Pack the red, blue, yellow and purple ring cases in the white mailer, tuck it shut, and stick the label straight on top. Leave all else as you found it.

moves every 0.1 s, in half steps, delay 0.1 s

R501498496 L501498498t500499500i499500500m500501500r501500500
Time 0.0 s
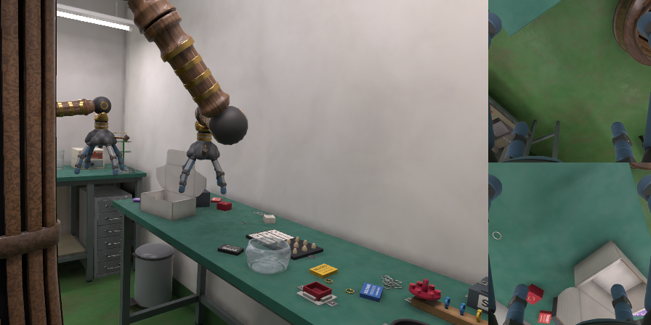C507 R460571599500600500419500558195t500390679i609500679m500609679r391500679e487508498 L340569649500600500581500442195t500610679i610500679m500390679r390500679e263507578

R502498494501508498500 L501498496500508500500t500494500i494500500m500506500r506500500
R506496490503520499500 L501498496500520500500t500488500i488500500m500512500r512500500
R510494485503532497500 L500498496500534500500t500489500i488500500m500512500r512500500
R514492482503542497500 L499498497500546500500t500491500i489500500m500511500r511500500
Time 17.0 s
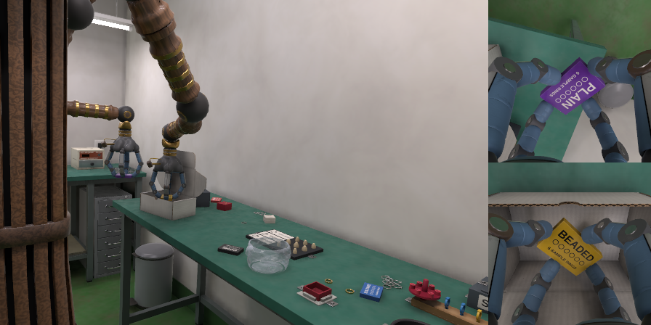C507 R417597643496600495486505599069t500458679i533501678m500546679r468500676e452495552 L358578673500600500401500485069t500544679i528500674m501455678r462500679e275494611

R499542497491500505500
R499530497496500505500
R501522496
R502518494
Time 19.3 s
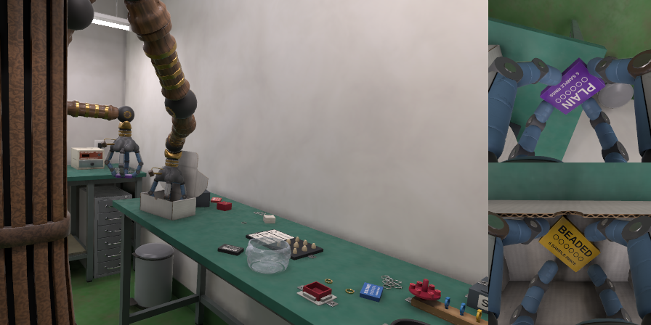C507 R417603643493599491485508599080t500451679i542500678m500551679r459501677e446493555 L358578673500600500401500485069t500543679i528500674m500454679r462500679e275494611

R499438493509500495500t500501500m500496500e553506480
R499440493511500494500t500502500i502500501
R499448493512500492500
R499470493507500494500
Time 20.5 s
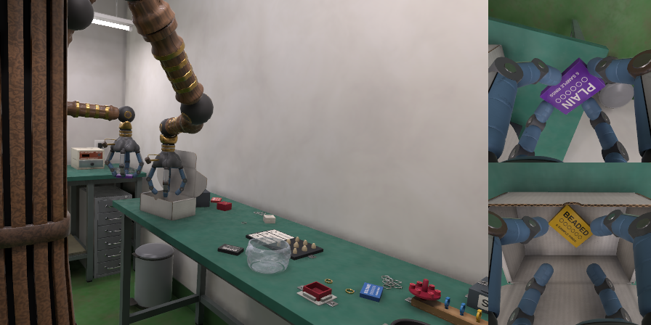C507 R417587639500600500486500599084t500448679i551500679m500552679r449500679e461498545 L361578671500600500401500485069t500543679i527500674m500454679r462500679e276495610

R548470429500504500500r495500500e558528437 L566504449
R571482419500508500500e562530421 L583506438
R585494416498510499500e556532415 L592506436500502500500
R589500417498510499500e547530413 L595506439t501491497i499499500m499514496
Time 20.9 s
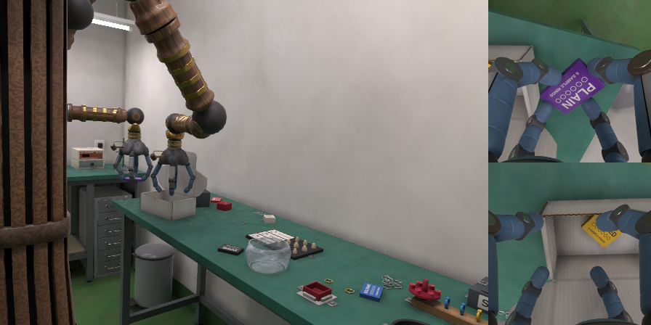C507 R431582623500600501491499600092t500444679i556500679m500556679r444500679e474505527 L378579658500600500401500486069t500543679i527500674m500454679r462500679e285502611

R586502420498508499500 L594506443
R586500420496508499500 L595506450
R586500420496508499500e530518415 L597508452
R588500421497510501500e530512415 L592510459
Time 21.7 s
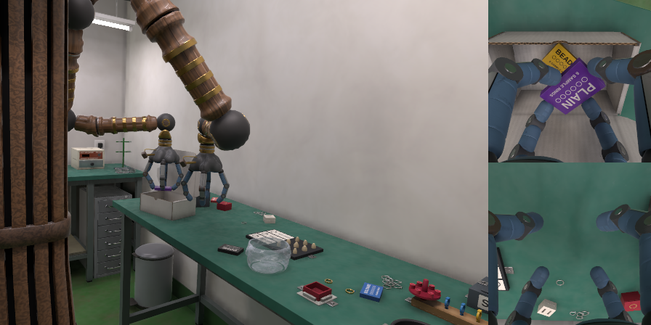C507 R469582589500600501504499600093t500444679i556500679m500556679r444500679e491510486 L415584642499600500401499486069t500543679i528500674m500454679r462500679e314516614

R592500416497510501500e524490417 L509498495
R592500416498510499500e523488416
R592500416498510499500e519484421
R592500416497510501500e517480425
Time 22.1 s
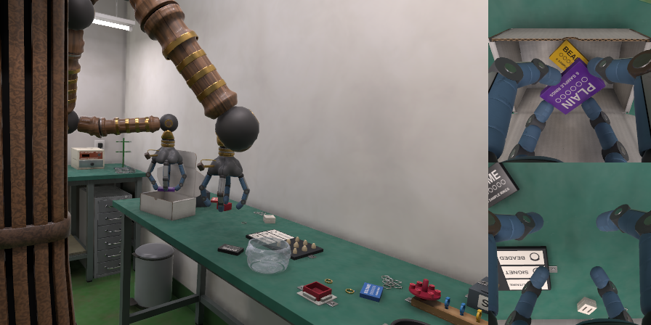C507 R489582570500600501512499599093t500444679i556500679m500556679r444500679e495508465 L416584641500600500401500486069t500543679i528500674m500454679r462500679e315517614

R591500418497508501500
R591500418498508499500
R591500418498510499500
R591498418498510499500e494488439
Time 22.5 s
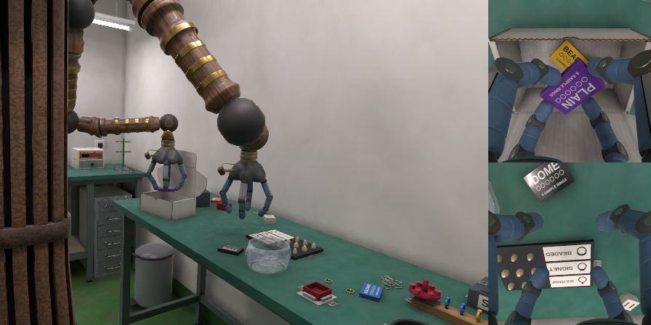C507 R509582552500600501518500598093t500444679i556500679m500556679r444500679e496503449 L416584641500600500401500486069t500543679i528500674m500454679r462500679e315516614

R588498419498510499500
R588498419500510500500
R588498419500508500500
R588498419498508499500
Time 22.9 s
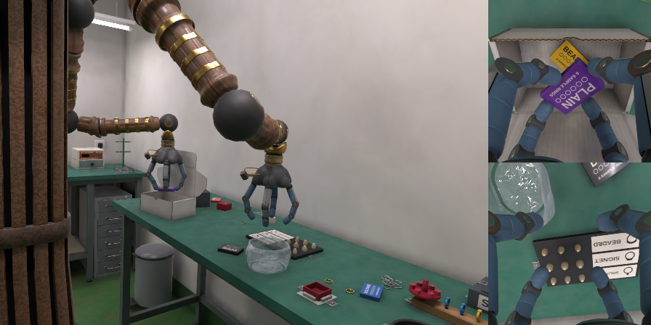C507 R529582534499600501525500597093t500444679i556500679m500556679r444500679e495500436 L416584641500600500401500486069t500543679i528500674m500454679r462500679e315516614

R590498420499510497500
R588498421501510498500
R588498419500510500500e514472471
R588498421498510499500
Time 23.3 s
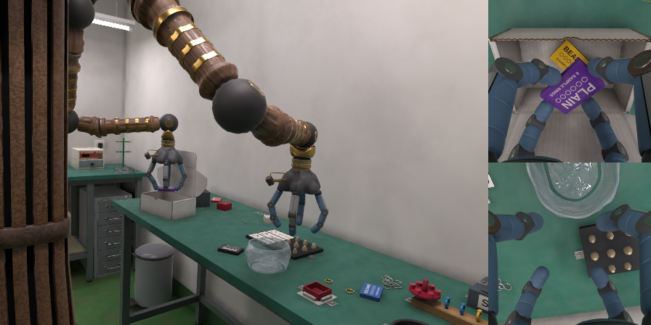C507 R549582516499600501532500595093t500444679i556500679m500556679r444500679e496494428 L416584641500600500401500486069t500543679i528500674m500454679r462500679e315516614

R590498420498510499500
R588498421501508498500
R588496421501508498500e517474490
R586500420499510497500e523472496
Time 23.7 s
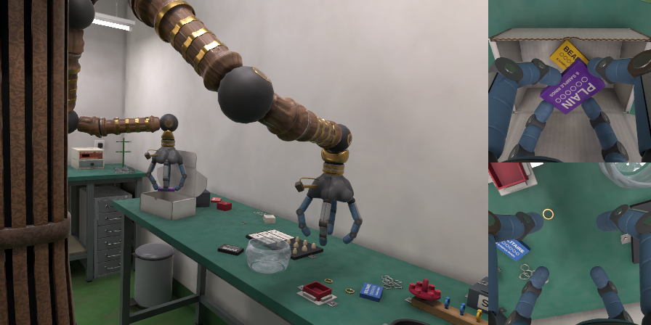C507 R569582498499600500539500592093t500444679i556500679m500556679r444500679e499489424 L416584641500600500401500486069t500543679i528500674m500454679r462500679e315517614

R588506421499510497500
R580518429501508498500
R568532437500508500500
R551534454499508497500
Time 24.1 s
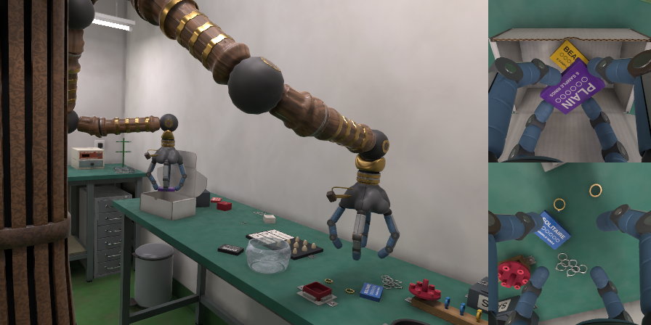C507 R587587482499600501545500589093t500444679i556500679m500556679r444500679e504486427 L416584641500600500401500486069t500543679i528500674m500454679r462500679e315517614

R532526470 Lt501491497r506500498
R515514484499502497500
hold
R496498500
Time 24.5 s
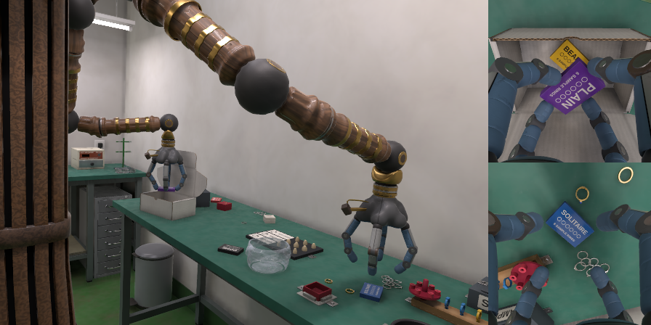C507 R592591478499600501547500588093t500444679i556500679m500556679r444500679e505486430 L416584641500600500401500486069t500543679i528500674m501454679r462500679e315516614

hold
R497498501
hold
L497500501
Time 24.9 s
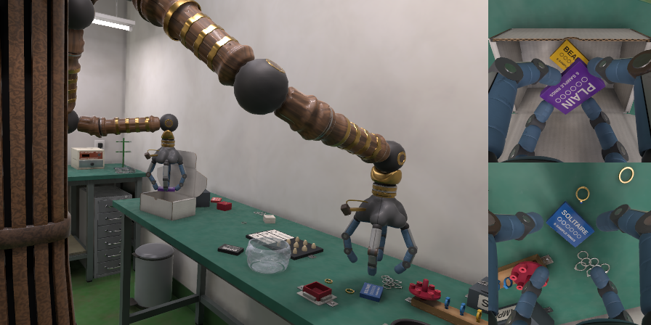C507 R592591477500600500547500588093t500444679i556500679m500556679r444500679e505486430 L416584641500600500401500486069t500543679i528500674m501454679r462500679e315516614

L496500505
hold
hold
R497514501 L499514504
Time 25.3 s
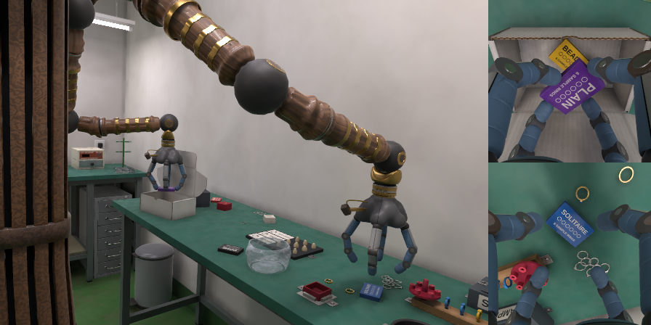C507 R592591477500600500547500588093t500444679i556500679m500556679r444500679e505486430 L416584642500600500401500486069t500543679i528500674m501454679r462500679e315516614

R497534501e507504525 L500530506
R497550501e508508533 L501544507
R500556500498500499500 L503552508500502500500
R497552501 L500556504497502501500
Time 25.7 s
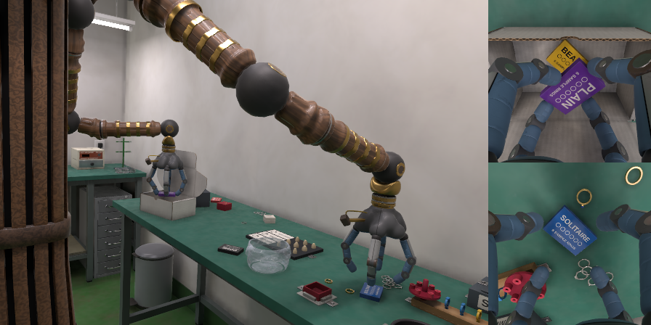C507 R592602478499600500547500588093t500444679i556500679m500556679r444500679e506488437 L417593643500600500401500487069t500543679i528500674m501454679r462500679e317517613

R496540499 L499552504497500503500
R496530499 L497540501e514504501
R496522500 L498528499e509502504
R496510499 L497522501
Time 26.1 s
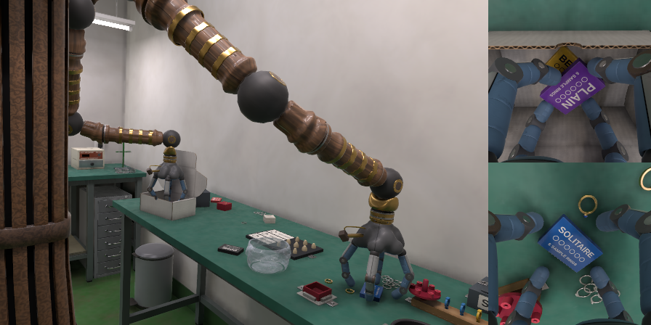C507 R592610478499600500547500588093t500444679i556500679m500556679r445500679e507491442 L417603644498600498401498487069t500543679i528500674m501454679r462500679e320518613

L497518501
L498510499
R498500499i500499500r498500500
hold
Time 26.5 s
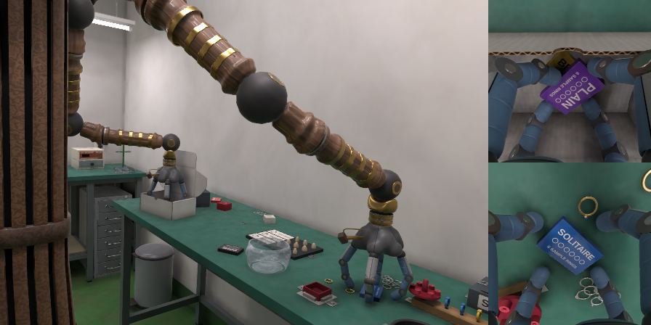C507 R592610478500600500547500588093t500444679i556500679m500556679r445500679e506491442 L417605644498600498401498487069t500543679i528500674m501454679r462500679e320519612

hold
Rt500505500i494499500m500494500r505500500 L497500501t500495499m500507498r503500499
Rt500511500i489500500m500489500r511500500 Lt500501500i499500500m500501500r501500500
R498502499t500512500i488500500m500488500r512500500 L498500499i501500500m500499500r499500500
Rt500512500i488500500m500487500r512500500 Lt500501500i502500500m500498500r498500500
Rt500499500i488500500m499487499r512500500 Lt500501500i503500500m500498500r498500500
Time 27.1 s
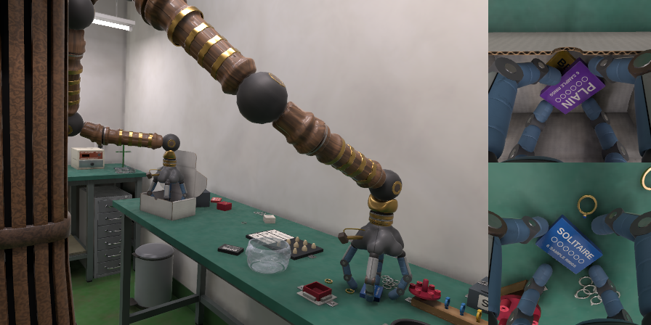C507 R592610478500600501547499588077t500455679i546500679m501551679r455500679e506491442 L417606644498600498401498487073t500545679i528500675m501453680r461500679e320519612

Ri488500500m500486499r512500500 Lt500502500i504500501m500498500r497500500
Ri488500500m500498499r512500500 Lt500503500i503500501m500497500r497500500
R495502496t500505499i499500499m500497498r501500499 Lt500502500i508500502m499499500r494500500
Rt500509498i497500497m500492497r502500497
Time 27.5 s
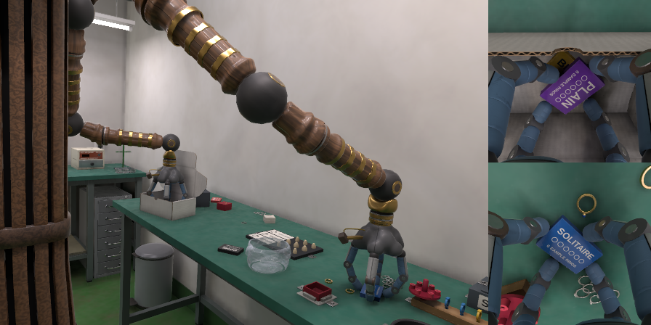C507 R592610478500600501547499588074t500453679i534501679m500546680r467500679e506491442 L417605644498600498401498487077t500547679i532500675m501450680r458500679e320519612

Rt500511497i493499495m500487496r506500495 Li506500501
Ri491499496m500486496r508500496 Lt500501499m499500499
Ri492500497r506500498
Ri493500497
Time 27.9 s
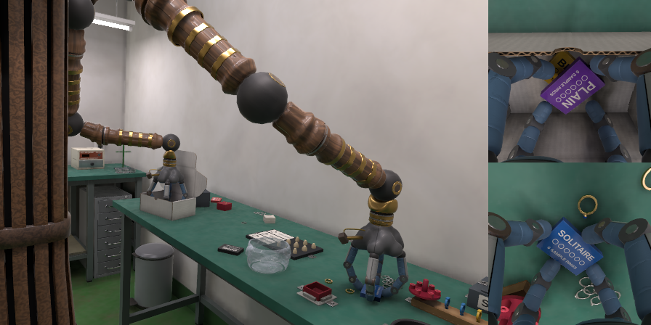C507 R592610478500600500547500588070t500457678i534501677m500546679r468500677e506491442 L417605644498600498401498487076t500547678i539500677m500452679r454500679e320519613

Lm500499500
L498492499
L498478499
L496462499t500499501
L497450497501500498500i504500501m500501501
